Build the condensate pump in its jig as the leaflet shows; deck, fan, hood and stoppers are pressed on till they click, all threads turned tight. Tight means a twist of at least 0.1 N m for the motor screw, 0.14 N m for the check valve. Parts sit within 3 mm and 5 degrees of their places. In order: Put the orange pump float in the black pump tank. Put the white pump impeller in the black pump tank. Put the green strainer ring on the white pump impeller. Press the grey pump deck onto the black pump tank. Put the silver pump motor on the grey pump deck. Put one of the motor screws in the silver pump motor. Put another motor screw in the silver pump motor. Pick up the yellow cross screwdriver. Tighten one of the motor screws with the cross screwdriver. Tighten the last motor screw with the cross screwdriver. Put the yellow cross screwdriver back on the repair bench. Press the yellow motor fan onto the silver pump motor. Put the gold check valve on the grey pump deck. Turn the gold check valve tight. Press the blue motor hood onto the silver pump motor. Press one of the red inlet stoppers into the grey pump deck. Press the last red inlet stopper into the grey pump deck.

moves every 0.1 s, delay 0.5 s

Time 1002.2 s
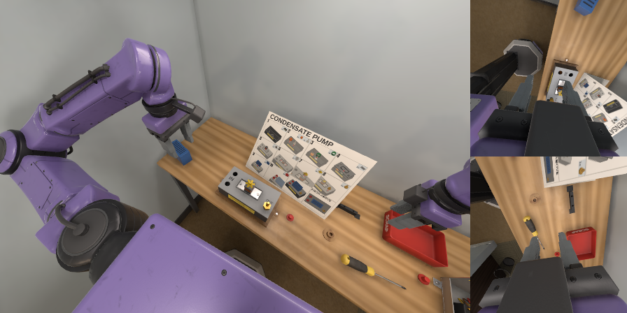C553 R613611282500600501559499580038e631569200 L462586323502600500552499585056e388566303

L507507502493474500500
L508509503492470500500
L510510503491466501500
L511511504490463502500
L512512504489459504500
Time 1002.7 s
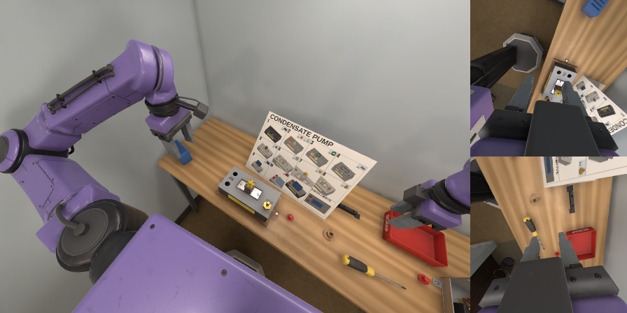C553 R613611282500600501559499580038e631569200 L463587323503600496539502592056e388567304

L512513506488455505500
L513515507487452507500e506498505
L512517508486449509500e505496505
Re500503501 L512519510486446512500e505496505
L512521511486443514500e506497506
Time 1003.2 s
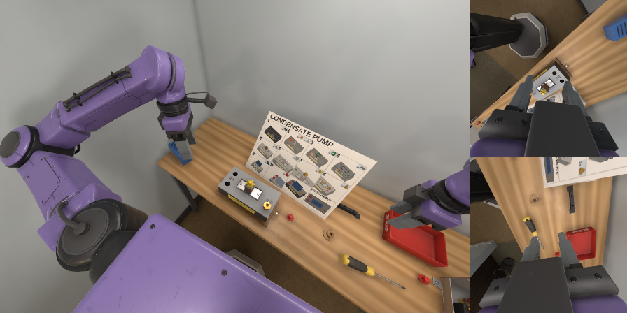C553 R613611282500600501559499580038e631569200 L468591325507599485490516598056e390567306

L511522513486441516500e506497506
L510524515486440517500e505496505
L507526517487439519500e506493505
L504528519487438521500e506492505
L501530521487436522500e505493504
